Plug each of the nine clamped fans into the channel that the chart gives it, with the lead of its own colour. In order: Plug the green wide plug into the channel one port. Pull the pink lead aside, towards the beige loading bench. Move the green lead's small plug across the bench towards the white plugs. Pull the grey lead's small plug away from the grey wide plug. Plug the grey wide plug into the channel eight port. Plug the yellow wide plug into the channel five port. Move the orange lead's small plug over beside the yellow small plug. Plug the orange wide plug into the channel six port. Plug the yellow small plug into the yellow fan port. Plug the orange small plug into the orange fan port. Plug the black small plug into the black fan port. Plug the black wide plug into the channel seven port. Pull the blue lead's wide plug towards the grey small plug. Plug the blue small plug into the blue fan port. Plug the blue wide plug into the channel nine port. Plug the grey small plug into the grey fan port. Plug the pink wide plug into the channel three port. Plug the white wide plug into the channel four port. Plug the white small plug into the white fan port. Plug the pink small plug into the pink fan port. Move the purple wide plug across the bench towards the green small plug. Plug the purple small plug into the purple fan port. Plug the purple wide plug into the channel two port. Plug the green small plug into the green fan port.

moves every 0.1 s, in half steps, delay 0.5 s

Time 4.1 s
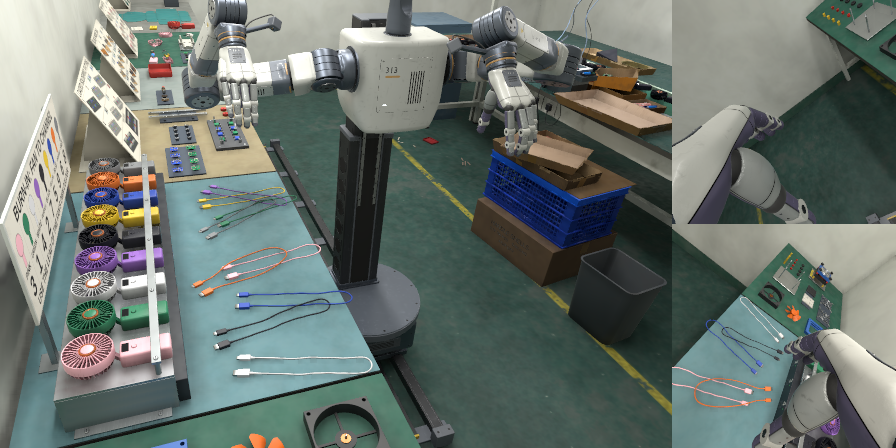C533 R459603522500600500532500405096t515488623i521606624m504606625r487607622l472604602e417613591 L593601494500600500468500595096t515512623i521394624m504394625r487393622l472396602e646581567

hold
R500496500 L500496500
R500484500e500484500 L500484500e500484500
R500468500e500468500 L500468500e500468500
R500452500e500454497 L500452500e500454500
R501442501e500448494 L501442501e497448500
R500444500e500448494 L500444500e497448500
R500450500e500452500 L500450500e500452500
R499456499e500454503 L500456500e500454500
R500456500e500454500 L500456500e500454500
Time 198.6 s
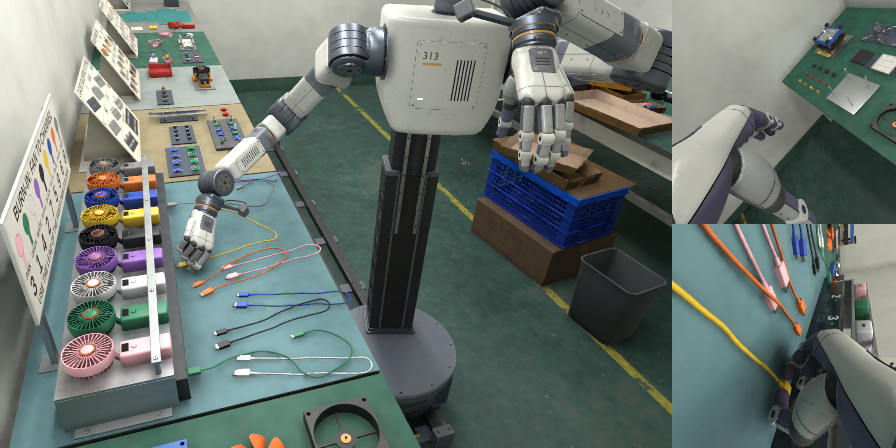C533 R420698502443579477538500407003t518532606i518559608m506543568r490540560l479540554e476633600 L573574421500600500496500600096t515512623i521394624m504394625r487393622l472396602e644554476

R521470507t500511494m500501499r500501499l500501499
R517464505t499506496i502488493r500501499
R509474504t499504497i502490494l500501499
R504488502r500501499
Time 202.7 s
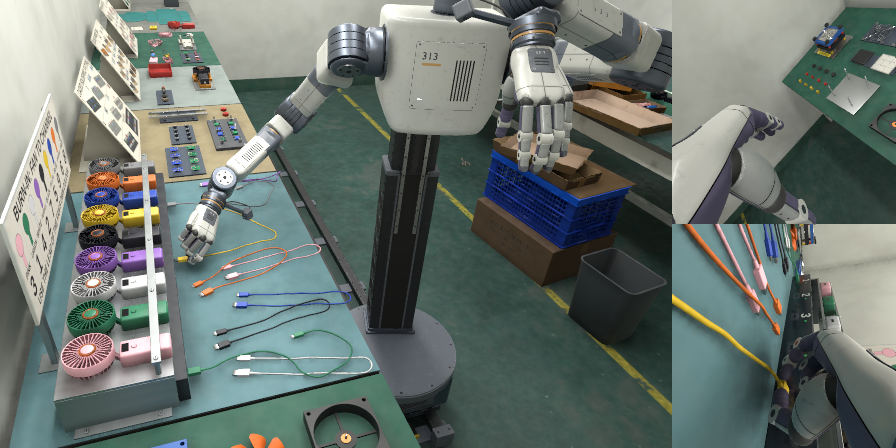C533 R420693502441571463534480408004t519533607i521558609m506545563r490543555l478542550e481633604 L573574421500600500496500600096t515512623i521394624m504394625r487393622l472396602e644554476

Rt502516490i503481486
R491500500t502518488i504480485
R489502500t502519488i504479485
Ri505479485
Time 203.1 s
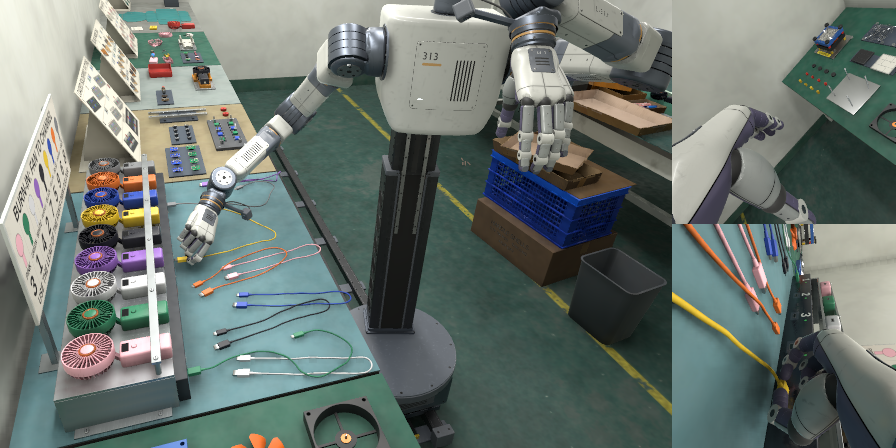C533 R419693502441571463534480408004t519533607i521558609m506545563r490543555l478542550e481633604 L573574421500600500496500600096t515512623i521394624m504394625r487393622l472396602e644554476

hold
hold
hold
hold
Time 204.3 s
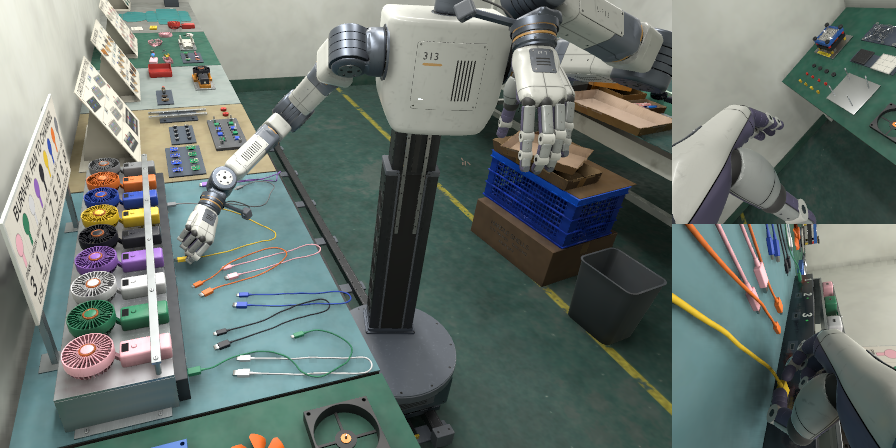C533 R419693502440572464534483408004t520532607i518558609m506545563r490543555l478542550e478631605 L574574421500600500496500600096t515512623i521394624m504394625r487393622l472396602e644554476

R494502499506502501500
R491500500493500497500t500520487
R490502502486500496500
R488502502488500497500
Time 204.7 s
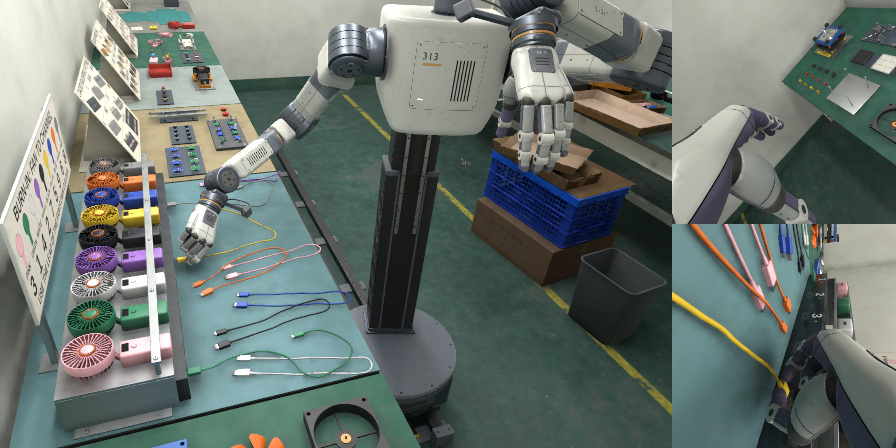C533 R419693502437573474535497406004t521532607i518558609m506545563r490543555l478542550e485638601 L574574421500600500496500600096t515512623i521394624m504394625r487393622l472396602e644554476

R489502500496500498500
R489502500504502502500
hold
hold
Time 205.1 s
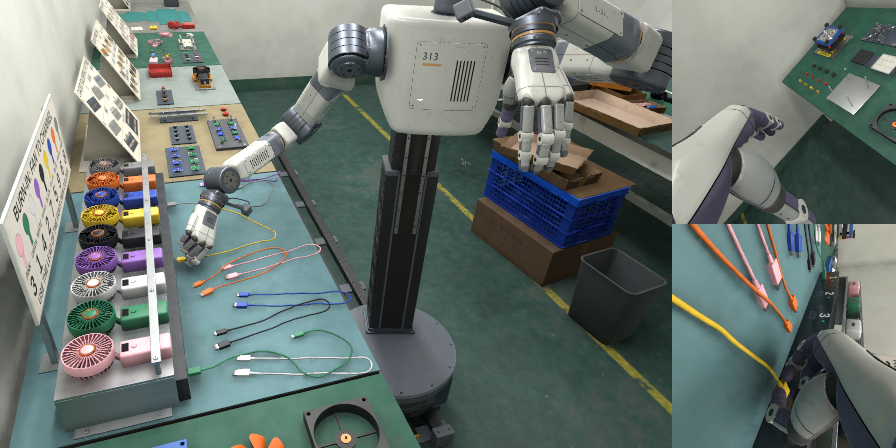C533 R419693502436573476535500406004t521532607i518558609m506545563r490543555l478542550e485639600 L573574421500600500496500600096t515512623i521394624m504394625r487393622l472396602e644554476

hold
R489502500500500500500
Rt499519487
R487502499504500502500
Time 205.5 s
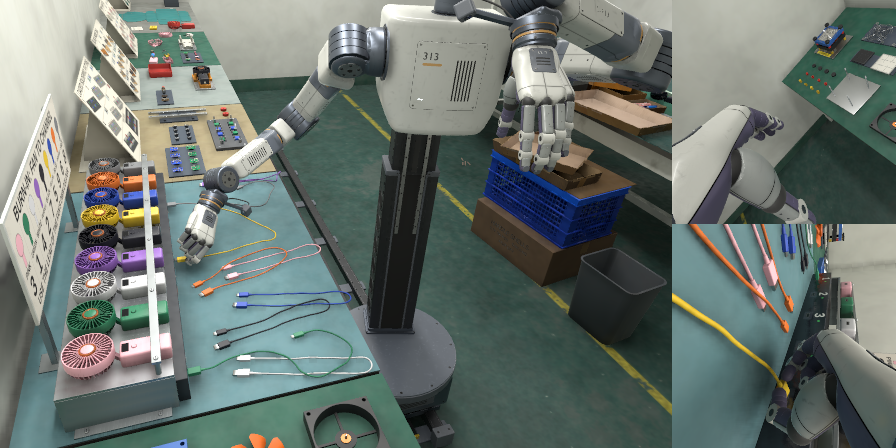C533 R419693502437573474535497406004t520532607i518558608m506545563r490543555l478542550e483637601 L573574421500600500496500600096t515512623i521394624m504394625r487393622l472396602e644554476

R487502499509500504500
R486502498511500505500
R486502498511500505500
hold
R483502499496502498500
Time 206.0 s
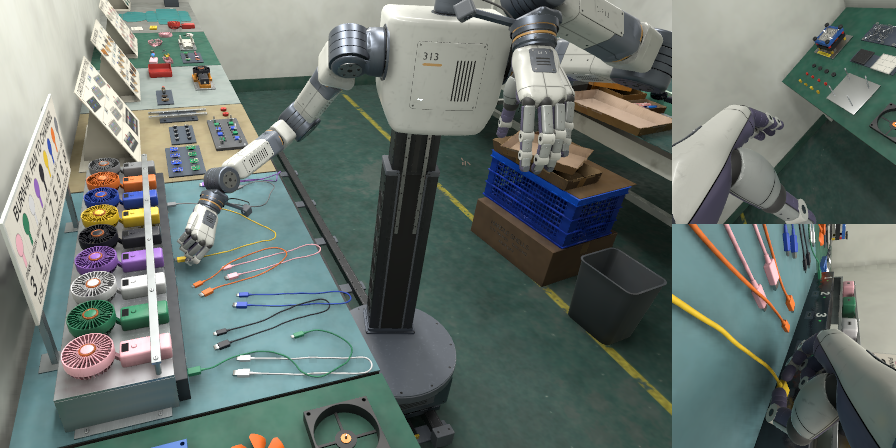C533 R419693502437573475535498406004t520532607i518558608m506545563r490543555l478542550e484638601 L573574421500600500496500600096t515512623i521394624m504394625r487393622l472396602e644554476

R483502499489502495500
R482502501485500495500
R481502498492500499500
R481502498504500502500
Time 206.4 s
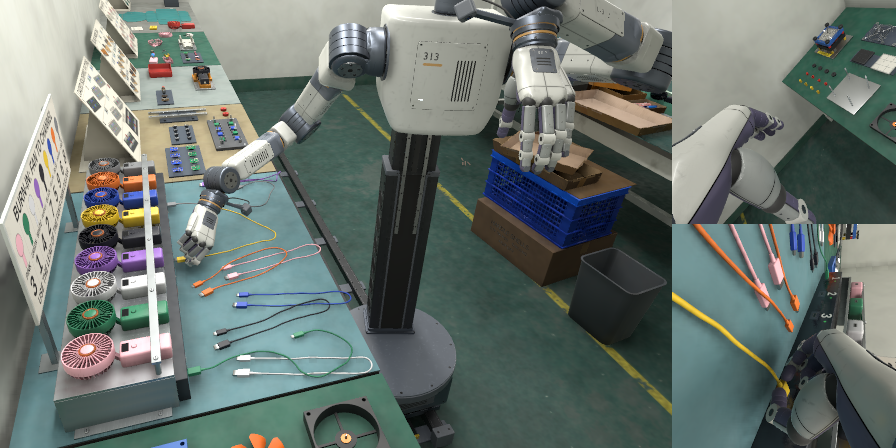C533 R419693502435573479535504406004t520532607i518558608m506545563r490543555l478542550e484639599 L574574421500600500496500600096t515512623i521394624m504394625r487393622l472396602e644554476

R482502496511502505500e492504488
Re492502492
hold
R483502499
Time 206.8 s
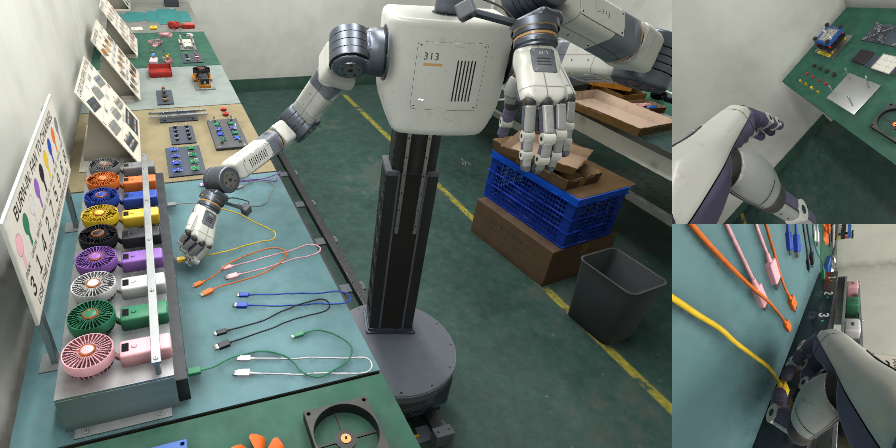C533 R419693502437574476535499406004t520532607i518558608m506545563r490543555l478542550e483638601 L574574421500600500496500600096t515512623i521394624m504394625r487393622l472396602e644554476

hold
hold
R485502500504494502500
R485504500507490503500
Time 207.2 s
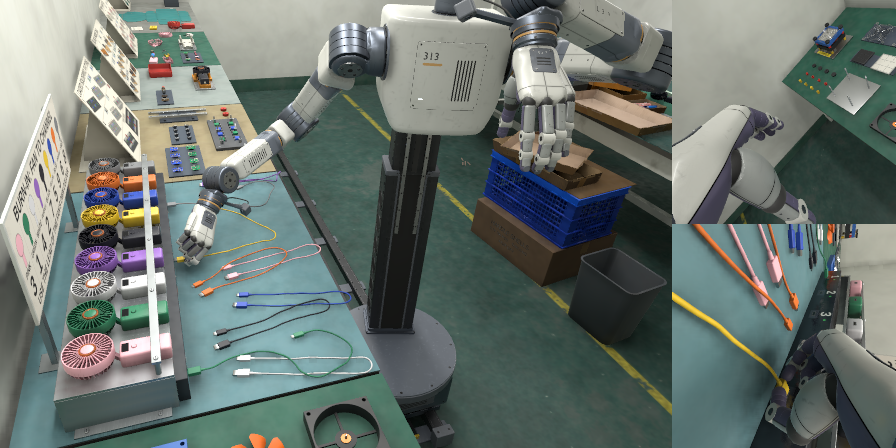C533 R418693502435573479534503406004t521533607i518558608m506545563r490543555l478542550e483638600 L574574421500600500496500600096t515512623i521394624m504394625r487393622l472396602e644554476

R483502499509496500500
R484502497508508497500
R485500495504516495500
R485502495503516499500
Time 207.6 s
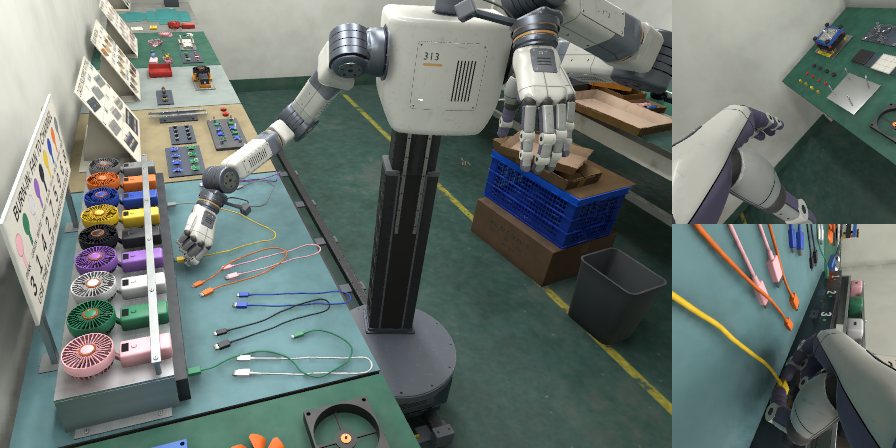C533 R418693502436573479535503406004t521533607i518559608m506545563r490543555l478542550e482638600 L574574421500600500496500600096t515512623i521394624m504394625r487393622l472396602e644554476

R483504499498504504500
R484504502497494507500
R483504504498486504500
R483502504500488500500
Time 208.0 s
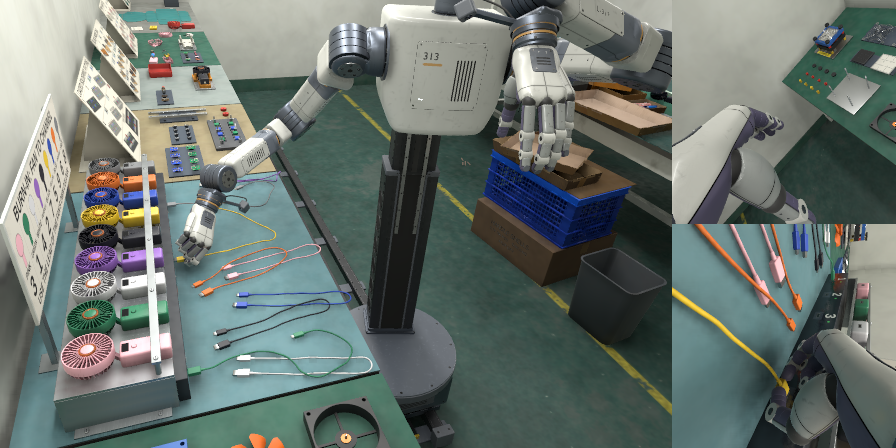C533 R418693502436575482535508407004t521533607i518559608m506545563r490543555l478542550e480637599 L574573421500600500496500600096t515512623i521394624m504394625r487393622l472396602e644554476

R484502502499496497500
R486502498496506498500
R486504498498508499500
hold
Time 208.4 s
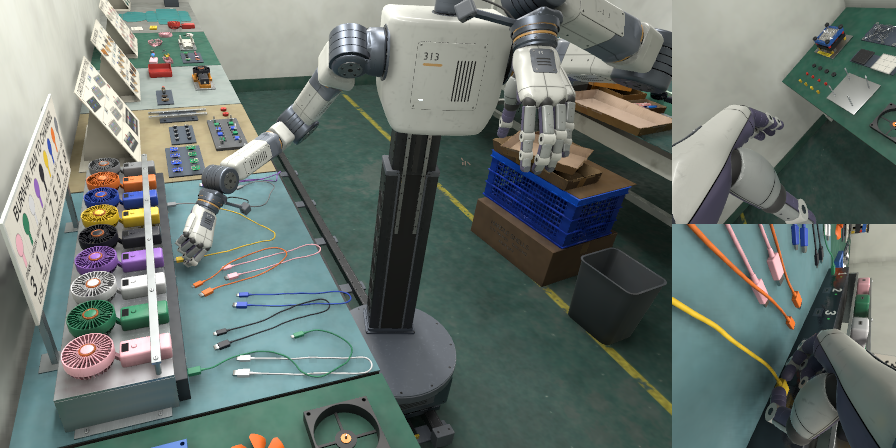C533 R418693502435574482534508406004t521533607i518559608m506545563r490543555l478542550e483639598 L574574421500600500496500600096t515512623i521394624m504394625r487393622l472396602e644554476

R485502500500502500500
hold
hold
R484504497499508502500
